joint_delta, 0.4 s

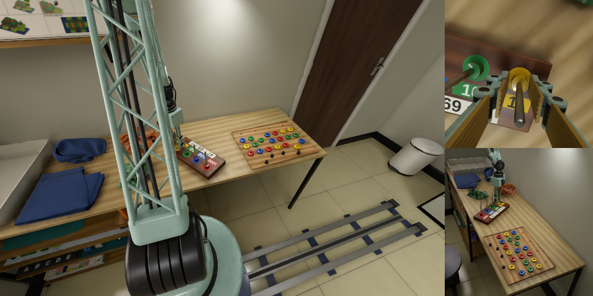R joints 93 36 122 0 22 -134, -7 -634 67, 0 0 -100, 66 -75 0, 35. Torso joints 54. Base. Head -108 44. Camera -45 132 727, -22 -69 -69, -95 31 0

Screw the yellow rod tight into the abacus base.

R500500500500499223484 B500500500
